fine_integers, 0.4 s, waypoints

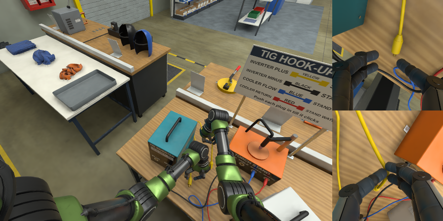R 626 -177 179, 9 -38 -92, 21 -90 39, 0, tips 0 -10 146, 12 4 147, -12 6 147. L 434 -79 84, -20 31 -93, -4 -95 -31, 29, tips 0 24 145, 12 -23 147, -12 -23 147. Base. Camera 113 12 978, 66 11 -74, 17 -99 0
62591,-17718,17917,27239,3169,662,0,0,-965,14558,1151,437,14665,-1152,613,14716,43412,-7893,8399,-28119,150,2990,2935,0,2361,14525,1152,-2282,14668,-1151,-2286,14670,0,0,0

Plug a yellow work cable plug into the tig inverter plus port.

62495,-17632,18018,27242,3178,656,0,0,2653,12021,1151,-2276,12934,-1152,-2368,12911,43317,-7972,6159,-28527,1753,2929,2993,0,2404,14603,1152,-2270,14673,-1152,-2275,14675,-10,6,0
